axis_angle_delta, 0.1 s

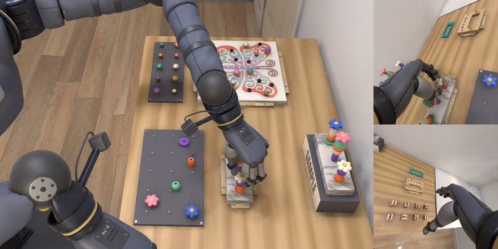R 587 -186 243, 0 0 -100, 100 0 0, 96, tips 15 -12 123, 21 106 124, 4 106 125, -13 107 122, -28 104 102. L 647 181 68, 0 0 -100, -95 30 0, 23, tips 16 -27 124, 24 -65 125, 6 -65 126, -10 -42 56, -21 -41 51. Camera 782 -426 890, -28 62 -73, 91 41 0

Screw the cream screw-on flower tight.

right position: 0.0 0.0 0.0
left position: 0.0 0.1 0.0; rotation: 0.00 0.02 -1.00 16.9; gripper: 0.9; thumb: 0.0 -1.0 -0.3; index: -0.1 0.5 -0.2; middle: 0.0 0.6 -0.2; ring: -0.1 -0.1 -0.1; little: 0.0 -0.1 0.0
